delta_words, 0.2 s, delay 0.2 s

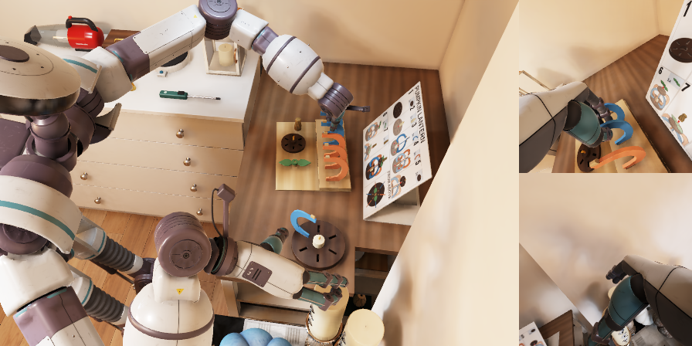R 72 727 368, 55 66 51, 67 2 -74, 119, tips 21 -14 152, 30 130 154, 6 130 155. L 232 1113 1096, 1 100 1, -3 1 -100, 8, tips 21 -44 153, 34 -72 155, 9 -73 155. Base. Camera 1253, -2 79 62, 100 3 0

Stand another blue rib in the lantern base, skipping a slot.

R right 0t500500500i500500500m500500500 L right 0 close 8t500495498i500505499m500504499 B500500500
